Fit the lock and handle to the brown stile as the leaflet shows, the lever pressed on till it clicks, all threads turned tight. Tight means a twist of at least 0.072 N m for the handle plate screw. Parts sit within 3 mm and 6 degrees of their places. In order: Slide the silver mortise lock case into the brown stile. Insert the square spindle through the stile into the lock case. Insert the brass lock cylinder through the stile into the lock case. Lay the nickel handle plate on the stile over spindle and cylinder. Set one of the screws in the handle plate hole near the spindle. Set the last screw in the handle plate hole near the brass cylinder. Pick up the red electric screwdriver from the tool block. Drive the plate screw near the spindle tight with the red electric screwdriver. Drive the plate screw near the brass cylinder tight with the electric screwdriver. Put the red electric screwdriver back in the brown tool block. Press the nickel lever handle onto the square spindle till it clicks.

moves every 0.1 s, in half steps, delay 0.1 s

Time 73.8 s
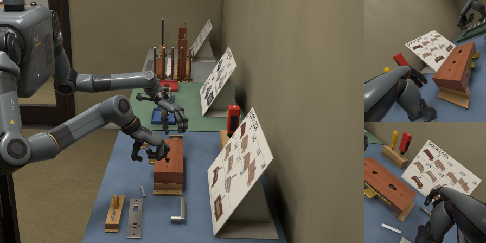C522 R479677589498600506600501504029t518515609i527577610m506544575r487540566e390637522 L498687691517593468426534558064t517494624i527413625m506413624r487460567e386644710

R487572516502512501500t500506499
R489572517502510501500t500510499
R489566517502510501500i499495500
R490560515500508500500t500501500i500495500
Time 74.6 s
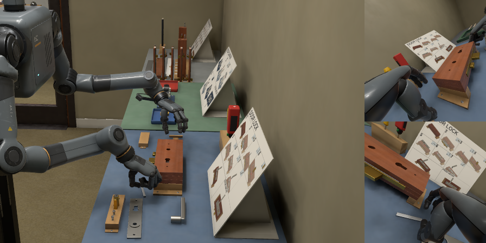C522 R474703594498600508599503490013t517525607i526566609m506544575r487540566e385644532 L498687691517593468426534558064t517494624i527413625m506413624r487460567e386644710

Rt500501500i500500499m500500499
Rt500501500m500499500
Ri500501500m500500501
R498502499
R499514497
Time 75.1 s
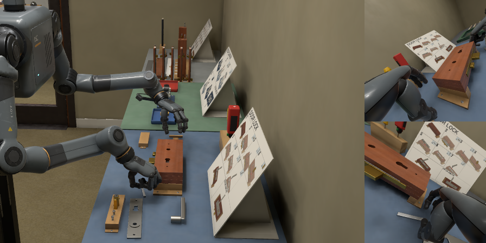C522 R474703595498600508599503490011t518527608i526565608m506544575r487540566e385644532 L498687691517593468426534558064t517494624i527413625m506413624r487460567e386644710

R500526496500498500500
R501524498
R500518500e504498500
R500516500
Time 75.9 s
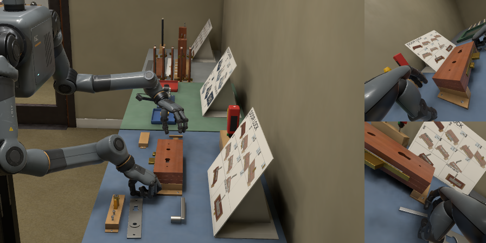C522 R474711594499600508600502490011t518527608i526565608m506544575r487540566e385645533 L498687691517593468426534558064t517494624i527413625m506413624r487460567e386644710

Ri500501502
R499506502
Rt500502500i500499501
Rt500505500i500495500
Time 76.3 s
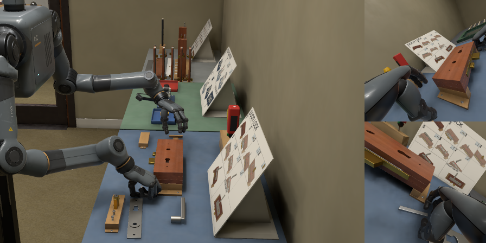C522 R474711594499600508599502490010t518528608i526565609m506544575r487540566e385645533 L498687691517593468426534558064t517494624i527413625m506413624r487460567e386644710

hold
Ri500495500
Ri500495500
Ri500495500
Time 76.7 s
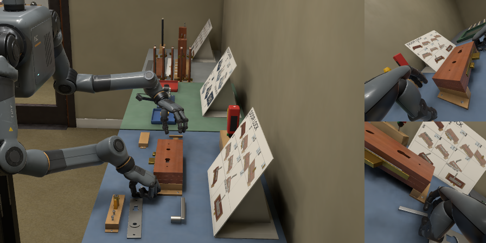C522 R475711594498600508599502490004t518532607i525560609m506544575r487540566e385645533 L498687691517593468426534558064t517494624i527413625m506413624r487460567e386644710

Rt500496500i500495500
Ri500495500
Ri500495500
Ri500495500
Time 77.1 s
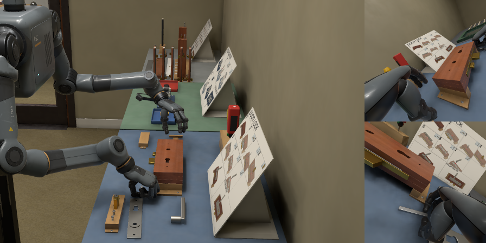C522 R474711593498600508599503490003t518529607i525553609m506544575r487540566e385645533 L498687691517593468426534558064t517494624i527413625m506413624r487460567e386644710

Rt500501500i500500499
Rt500505499i500497498m500500498r500500499
Rt501509497i500494496m500500497r500500497
Rt501511496i499492495
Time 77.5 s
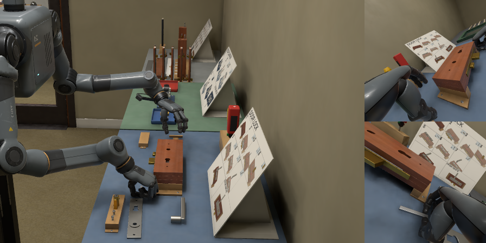C522 R474712594498600508600503490000t517531607i524551607m506544574r487540565e385645533 L498687691517593468426534558064t517494624i527413625m506413624r487460567e386644710

Rt501506498i500495498m500500497r500500497
Rt501504499i500497498m500500497r500500497
Rt501504499i500496498m500500497 L501500498
Rt501506498i499494496m500500497r500500497
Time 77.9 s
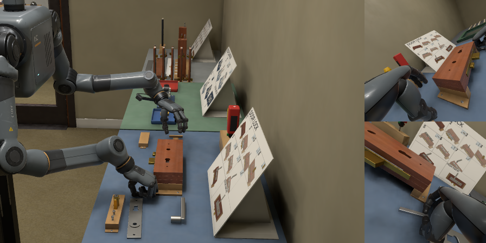C522 R474711594498600508600503490000t517533606i524551608m506544570r487540561e385645533 L498687691517593468426534558064t517494624i527413625m506413624r487460567e386644710

Rt501507498m500500497r500500497
R500500500t501508497i499492495m500500497 L500500500
R500494500m500500497r500501498
R500488500i499491496m500500497r500501498
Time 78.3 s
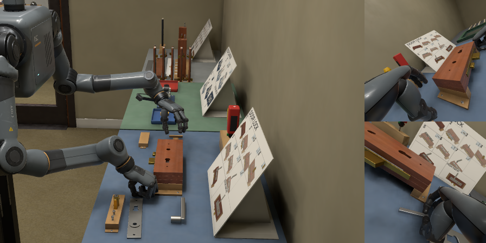C522 R474711594498600508600503491000t516533606i524551608m506544566r487541558e385645533 L498687691517593468426534558064t517494624i527413625m506413624r487460567e386644710

R500484500t502505499i500494497m500500497
R500482500t502504500i500496498m500501498r500501499 L499500502
R500474500t502504499i500496497
R500468500m500501499r500502499
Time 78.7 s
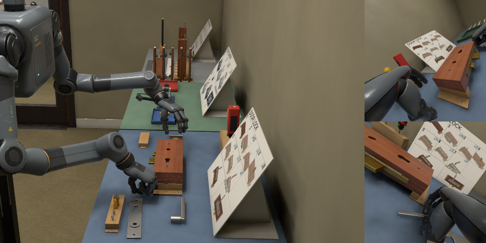C522 R474706594498600508600503491000t517533607i524551608m506545564r487542557e385644532 L498687691517593468426534558064t517494624i527413625m506413624r487460567e386644710

R500460500
R500460500
R500474500
hold
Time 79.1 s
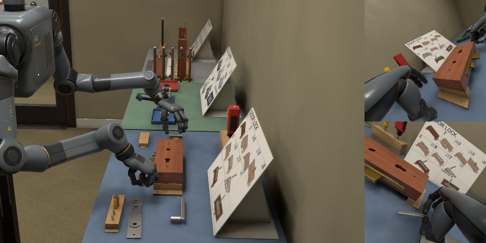C522 R474699594498600508600503491000t517533607i524551608m506545563r486543556e385644531 L498687691517593468426534558064t517494624i527413625m506413624r487460567e386644710

hold
hold
R500482500e507496492
R499462502e510494490
R502450513495494493500
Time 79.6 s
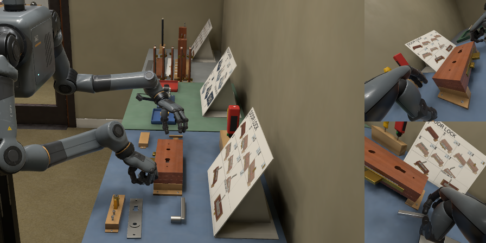C522 R474696594498600508600503491000t517533607i524551608m506545563r486543556e386643529 L498687691517593468426534558064t517494624i527413625m506413624r487460567e386644710

R507448524488490484500
R509450534484486480500
R509454541482482479500
R511456542481480476500
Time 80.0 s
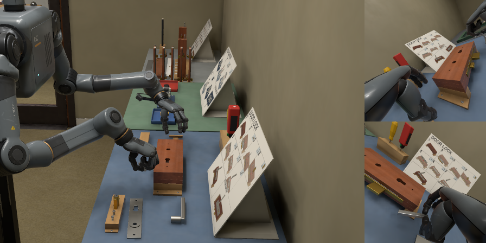C522 R476685600510600499600490500000t517533607i524551608m506545563r486543556e390643531 L498687691517593468426534558064t517494624i527413625m506413624r487460567e386644710

R510456540479482475500
R510456540479482475500
R509458541481482476500e534494509
R509460541482480474500
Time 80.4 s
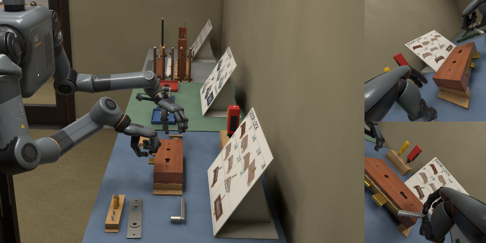C522 R480675608529595486595473517000t517533607i524551608m506545563r486543556e397643534 L498687691517593468426534558064t517494624i527413625m506413624r487460567e386644710

R510462540482480474500
R510468540481482476500
R510474540481482476500
R510478540481482476500
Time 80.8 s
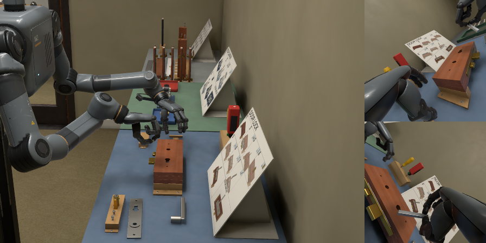C522 R483667617549584478585460535000t517533607i524551608m506545563r486543556e404642537 L498687691517593468426534558064t517494624i527413625m506413624r487460567e386644710

R510482540481480476500
R509490537481480476500
R509496537481482476500e532488508
R511498538481482476500
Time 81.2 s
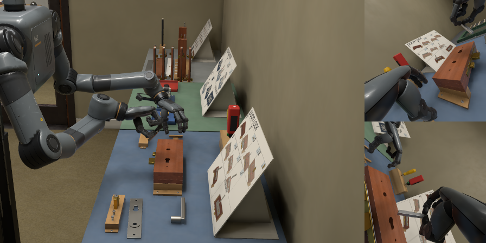C522 R486663627569568474568452555000t517533607i524551608m506545563r486543556e410640540 L498687691517593468426534558064t517494624i527413625m506413624r487460567e386644710

R511502538481480476500
R511506538481480476500
R511510538482480474500t503505498i500494496
R512512536482480474500t503504499i500495497
